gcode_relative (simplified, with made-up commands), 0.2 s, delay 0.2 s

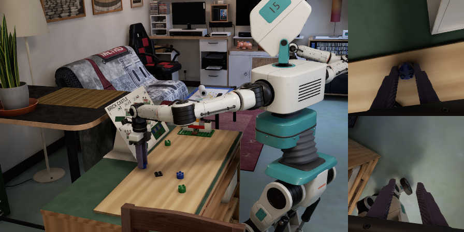R 280 -370 194, 0 0 -100, -63 -78 0, 44. L 416 551 32, 0 0 -100, 46 -89 0, 31. Base. Camera -897 1406 803, 74 -59 -33, -64 -77 -4

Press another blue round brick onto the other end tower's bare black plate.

T2 G91 G1 X0.2 Y-0.2 Z4.9 A0.0 B0.0 C0.0 S0.5
